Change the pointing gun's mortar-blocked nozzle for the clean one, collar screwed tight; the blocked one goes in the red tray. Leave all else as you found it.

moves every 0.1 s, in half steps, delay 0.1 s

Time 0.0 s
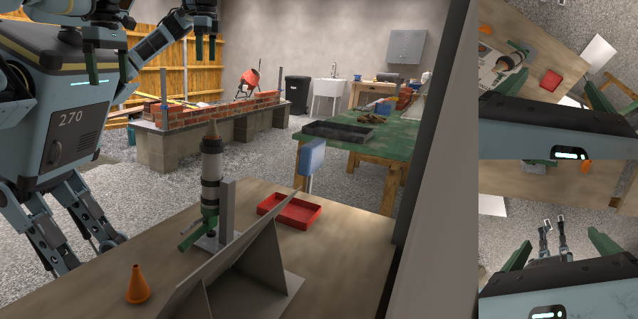C520 R415521448499600499477499403110e383482380 L470506516500600500524500597110e434473580

hold
B504499497
B515496491
B530491483
B543487475
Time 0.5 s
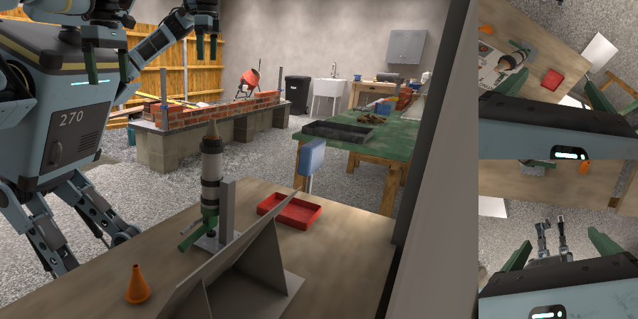C520 R418521444500600499474499403110e385482376 L475505511500600500527500596110e441473574

B551484469
B555482467
B554483468
B549485471
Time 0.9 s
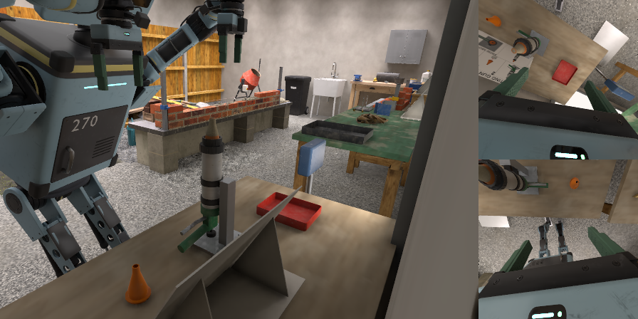C520 R433521423499600499465499406110e393482360 L497506484499600501536500593110e468473551

B539488476
B525492484
B511497493
hold
